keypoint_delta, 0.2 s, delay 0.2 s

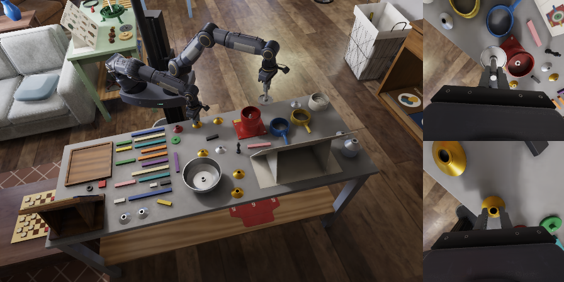R -181 1122 1036, 0 100 0, -40 0 -92, 26. L 212 909 1045, 0 100 0, -62 1 -79, 15. Base. Camera 1151, -6 78 62, 100 8 0

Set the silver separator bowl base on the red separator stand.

R500500500490500476510500524 L429496447508500511490500487
